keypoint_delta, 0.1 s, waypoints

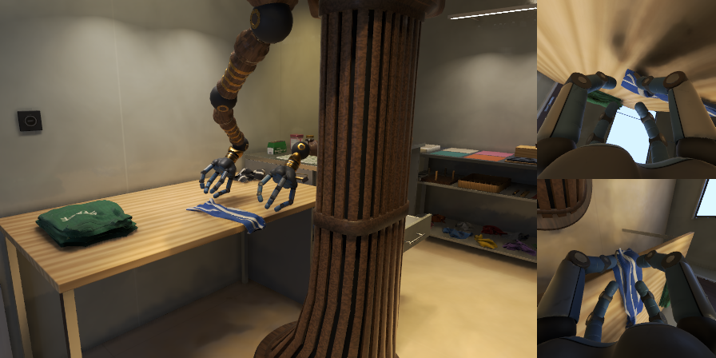R 5 451 1530, -49 71 -50, -86 -50 13, 56, tips 0 -38 179, 38 0 179, 0 38 179, -37 0 179. L -279 451 1743, -49 71 -50, 71 66 24, 56, tips 0 38 179, 38 0 179, 0 -38 179, -38 0 179. Base. Camera 1319, 0 22 98, 100 0 0

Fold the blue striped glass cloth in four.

R503488505500501503506508501t500500500i500500500m500500500r500500500 L503489504503499502507507502t500499500i500500500m500501500r500500500 B499500499
